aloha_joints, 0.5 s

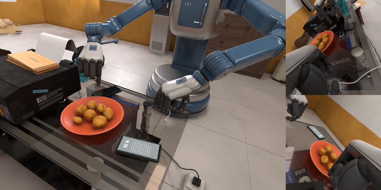R joints 43 40 -42 85 62 -48 -10, 879 -249 92, 19 13 -97, 80 55 23, 0, tips 29 63 114, 25 68 177, 9 62 106, -14 57 94, -31 55 85. L joints 72 34 -88 71 104 -46 -40, 844 120 51, -1 -3 -100, -40 92 -3, 12, tips 24 -43 154, 25 -91 157, 9 -62 105, -14 -57 94, -30 -55 85. Torso joints 22. Camera 1419 233 474, -78 -33 -53, -44 89 9
[1.262, 0.587, -1.539, 1.238, 1.813, -0.797, -0.706, 0.09, 0.024, -0.043, 0.154, 0.025, -0.091, 0.157, 0.009, -0.062, 0.105, -0.014, -0.057, 0.094, -0.030, -0.055, 0.085, 0.753, 0.700, -0.734, 1.480, 1.083, -0.836, -0.172, 0.00, 0.029, 0.063, 0.114, 0.025, 0.068, 0.177, 0.009, 0.062, 0.106, -0.014, 0.057, 0.094, -0.031, 0.055, 0.085, 0.022]

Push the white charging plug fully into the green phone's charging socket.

[1.478, 0.612, -1.924, 1.413, 1.534, -0.480, 0.079, 0.09, 0.025, -0.043, 0.154, 0.025, -0.090, 0.157, 0.009, -0.062, 0.105, -0.014, -0.057, 0.094, -0.030, -0.055, 0.085, 0.753, 0.682, -0.724, 1.504, 0.997, -0.821, -0.078, 0.00, 0.029, 0.063, 0.114, 0.024, 0.067, 0.176, 0.009, 0.062, 0.106, -0.014, 0.057, 0.094, -0.031, 0.055, 0.085, 0.023]
